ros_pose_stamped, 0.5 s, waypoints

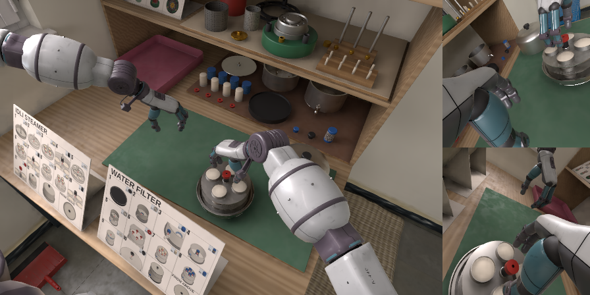R 645 -46 176, 0 0 -100, 20 98 0, 72, tips 21 14 153, 34 108 154, 9 106 154. L 674 244 187, 0 0 -100, -73 68 0, 63, tips 21 -16 153, 34 -100 155, 9 -100 155. Base. Camera 201 -303 926, 53 34 -77, 58 -82 3
right_pose: {position: {x: 0.6454, y: -0.0464, z: 0.1760}, orientation: {x: -0.102, y: -0.995, z: -0.002, w: 0.002}}
right_gripper: {position: 0.0723}
right_thumb: {thumb_x: 0.0211, thumb_y: 0.0143, thumb_z: 0.1532}
right_index: {index_x: 0.0339, index_y: 0.1078, index_z: 0.1544}
right_middle: {middle_x: 0.0090, middle_y: 0.1062, middle_z: 0.1543}
left_pose: {position: {x: 0.6741, y: 0.2444, z: 0.1873}, orientation: {x: -0.400, y: 0.917, z: 0.001, w: 0.003}}
left_gripper: {position: 0.0632}
left_thumb: {thumb_x: 0.0213, thumb_y: -0.0161, thumb_z: 0.1534}
left_index: {index_x: 0.0337, index_y: -0.0997, index_z: 0.1552}
left_middle: {middle_x: 0.0094, middle_y: -0.0996, middle_z: 0.1549}
base: {forward: 0.0000, left: 0.0000, turn_left: 0.000}

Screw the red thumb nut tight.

right_pose: {position: {x: 0.6443, y: -0.0463, z: 0.1650}, orientation: {x: -0.102, y: -0.995, z: -0.002, w: 0.002}}
right_gripper: {position: 0.0402}
right_thumb: {thumb_x: 0.0211, thumb_y: 0.0269, thumb_z: 0.1532}
right_index: {index_x: 0.0337, index_y: 0.0899, index_z: 0.1544}
right_middle: {middle_x: 0.0090, middle_y: 0.0888, middle_z: 0.1543}
left_gripper: {position: 0.0636}
left_thumb: {thumb_x: 0.0215, thumb_y: -0.0162, thumb_z: 0.1534}
left_index: {index_x: 0.0336, index_y: -0.0999, index_z: 0.1552}
left_middle: {middle_x: 0.0093, middle_y: -0.0990, middle_z: 0.1549}
base: {forward: 0.0001, left: 0.0001, turn_left: 0.000}
